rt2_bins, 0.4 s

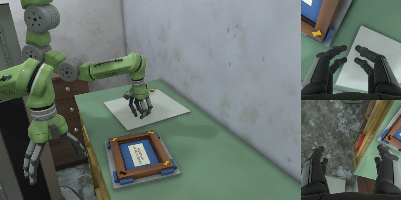R 631 -65 205, 0 0 -100, 0 100 0, 126, tips 18 -74 147, 18 74 147, -18 74 147, -18 -74 147. L 404 438 79, -1 4 -100, -100 -6 0, 19, tips 18 18 147, 18 -17 147, -18 -17 147, -18 17 146. Base. Camera 1250 -259 653, -68 61 -42, 69 73 -5

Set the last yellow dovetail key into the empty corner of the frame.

0 128 128 128 128 128 128 0 128 128 128 128 128 128 128 128 128 128 128 128 96 197 128 132 129 101 216 128 128 128 128 128 128 128 128 128 128 128 128 128 128 128
